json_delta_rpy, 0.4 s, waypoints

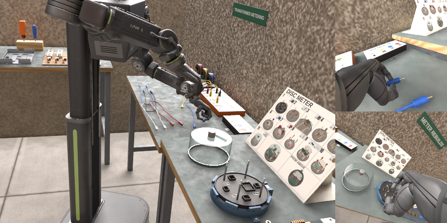R 396 -343 352, 0 0 -100, 98 17 0, 12, tips 14 22 91, 14 57 92, 5 37 62, -8 34 55, -18 33 50. L 460 200 20, 9 -52 -85, -99 -17 0, 2, tips 14 -26 90, 16 -46 92, 5 -36 55, -8 -34 50, -18 -33 45. Base. Camera 454 -1341 731, -11 91 -40, 98 16 8

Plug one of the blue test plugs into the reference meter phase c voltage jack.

{"right": {"position": {"x": 0.1, "y": -0.5, "z": -0.3}, "rotation": {"roll": -0.4, "pitch": 0.2, "yaw": 0.1}, "thumb": {"thumb_x": 0.1, "thumb_y": -0.8, "thumb_z": -0.1}, "index": {"index_x": 0.7, "index_y": 0.0, "index_z": -0.1}, "middle": {"middle_x": 0.0, "middle_y": 0.0, "middle_z": 0.1}, "ring": {"ring_x": 0.0, "ring_y": -0.1, "ring_z": 0.0}, "little": {"little_x": 0.1, "little_y": 0.0, "little_z": 0.1}}, "left": {"position": {"x": 0.5, "y": 0.3, "z": 17.9}, "rotation": {"roll": -0.1, "pitch": 0.1, "yaw": 0.5}, "grip": 0.00, "thumb": {"thumb_x": 0.4, "thumb_y": -3.2, "thumb_z": -1.4}, "index": {"index_x": 0.7, "index_y": 4.3, "index_z": -2.3}, "middle": {"middle_x": 0.0, "middle_y": -0.5, "middle_z": -0.5}, "ring": {"ring_x": -0.5, "ring_y": -0.5, "ring_z": -1.4}, "little": {"little_x": 0.0, "little_y": -1.0, "little_z": -0.7}}, "base": {"forward": 0.0, "left": 0.2, "turn_left": 0.0}}
